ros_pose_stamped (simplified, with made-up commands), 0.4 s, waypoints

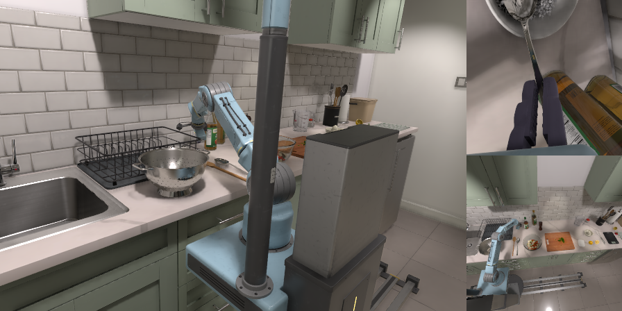R 755 -273 977, 37 -30 -88, 83 -32 46, 7. Base. Camera -441 653 1351, 68 -67 -29, -69 -72 5
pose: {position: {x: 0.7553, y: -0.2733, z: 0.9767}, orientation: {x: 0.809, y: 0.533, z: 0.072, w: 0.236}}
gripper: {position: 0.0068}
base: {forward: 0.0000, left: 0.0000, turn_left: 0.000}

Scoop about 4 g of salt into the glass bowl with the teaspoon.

pose: {position: {x: 0.7451, y: -0.2647, z: 0.9662}, orientation: {x: 0.887, y: 0.432, z: 0.074, w: 0.144}}
gripper: {position: 0.0003}
base: {forward: 0.0000, left: -0.0001, turn_left: 0.000}
